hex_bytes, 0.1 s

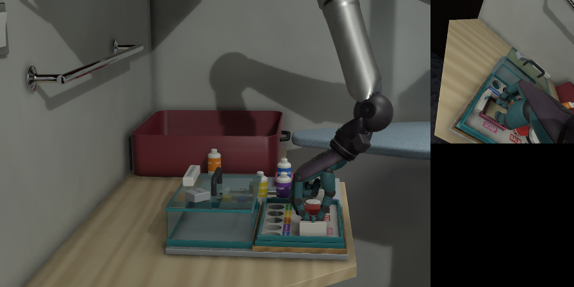R 188 470 1376, 0 100 0, -99 0 13, 13, tips 15 33 124, 24 61 125, 6 61 125, -10 40 66, -21 40 60. Base. Camera 541, 0 23 97, 100 2 0

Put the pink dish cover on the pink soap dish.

800800800800800800EF980E8157F37FD7E27F28007F17F2800800800800800800800800800
